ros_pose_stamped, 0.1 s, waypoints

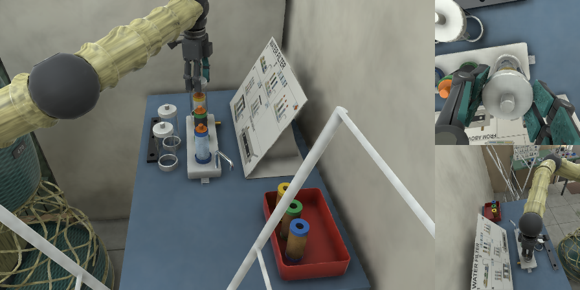R 701 250 196, -1 0 -100, 26 97 0, 56. Camera 870 -713 721, -9 77 -63, 100 9 -3
pose: {position: {x: 0.7014, y: 0.2500, z: 0.1956}, orientation: {x: -0.131, y: -0.991, z: -0.002, w: 0.004}}
gripper: {position: 0.0564}

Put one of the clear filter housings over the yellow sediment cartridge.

pose: {position: {x: 0.7009, y: 0.2501, z: 0.1965}, orientation: {x: -0.132, y: -0.991, z: -0.002, w: 0.004}}
gripper: {position: 0.0430}
